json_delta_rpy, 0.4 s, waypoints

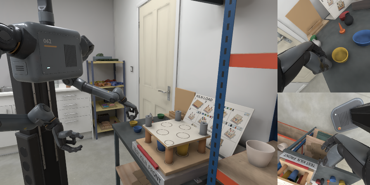R 237 -42 111, 86 47 -21, -18 -12 -98, 38, tips 17 20 123, 26 74 125, 6 74 125, -13 40 66. L 231 497 50, 1 0 -100, -77 -64 -1, 23, tips 16 -28 124, 25 -66 125, 6 -68 124, -13 -41 59. Base. Camera 783 -541 498, -42 88 -21, 90 43 0

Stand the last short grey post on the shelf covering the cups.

{"right": {"position": {"x": -0.1, "y": -0.2, "z": 0.0}, "thumb": {"thumb_x": 0.1, "thumb_y": -0.1, "thumb_z": 0.0}, "index": {"index_x": 0.2, "index_y": 0.0, "index_z": 0.0}, "middle": {"middle_x": 0.0, "middle_y": 0.1, "middle_z": 0.0}, "ring": {"ring_x": -0.1, "ring_y": 0.0, "ring_z": -0.4}}, "left": {"position": {"x": -7.5, "y": 10.3, "z": 73.3}, "rotation": {"roll": 0.0, "pitch": 0.0, "yaw": -2.3}, "grip": 0.08, "thumb": {"thumb_x": 2.3, "thumb_y": -11.9, "thumb_z": -2.8}, "index": {"index_x": -1.0, "index_y": 6.6, "index_z": -1.7}, "middle": {"middle_x": 0.0, "middle_y": 5.7, "middle_z": -1.8}, "ring": {"ring_x": -0.1, "ring_y": -1.6, "ring_z": -3.1}}}
